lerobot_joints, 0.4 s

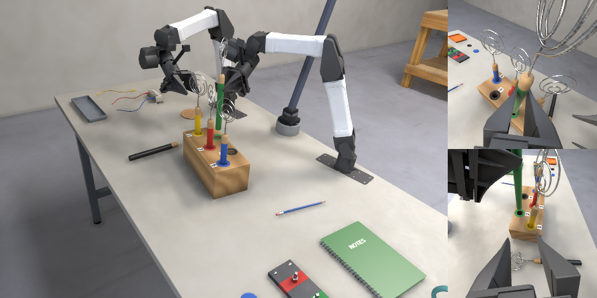R joints -4 9 95 72 38 82, 387 -159 220, 9 79 -61, 98 3 17, 50. L joints 66 22 73 68 151 -110, 386 -12 282, 86 22 -46, 25 -97 1, 19. Camera 1074 694 676, -60 -60 -53, -73 69 5
{"right_j1.pos": -3.5, "right_j2.pos": 9.3, "right_j3.pos": 94.7, "right_j4.pos": 72.4, "right_j5.pos": 37.9, "right_j6.pos": 81.8, "right_grip.pos": 67, "left_j1.pos": 65.8, "left_j2.pos": 21.7, "left_j3.pos": 72.6, "left_j4.pos": 67.5, "left_j5.pos": 151.0, "left_j6.pos": -110.2, "left_grip.pos": 25}

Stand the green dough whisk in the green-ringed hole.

{"right_j1.pos": -3.5, "right_j2.pos": 9.3, "right_j3.pos": 94.7, "right_j4.pos": 72.4, "right_j5.pos": 37.9, "right_j6.pos": 81.8, "right_grip.pos": 67, "left_j1.pos": 65.7, "left_j2.pos": 22.1, "left_j3.pos": 74.7, "left_j4.pos": 65.7, "left_j5.pos": 151.2, "left_j6.pos": -110.2, "left_grip.pos": 12}
